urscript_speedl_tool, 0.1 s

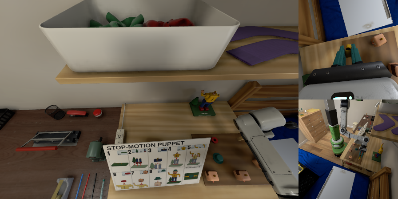R 581 544 181, 54 84 1, 0 2 -100, 21. Base. Head 20 53. Camera 669, 0 80 60, 100 0 0

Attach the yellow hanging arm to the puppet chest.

speedl(in_tool([0.004, -0.171, -0.086, 0.01, 0.09, -0.01]), a=5)
rq_move(221)
set_base([0.000, 0.000, 0.00])
set_head([0.00, 0.00])
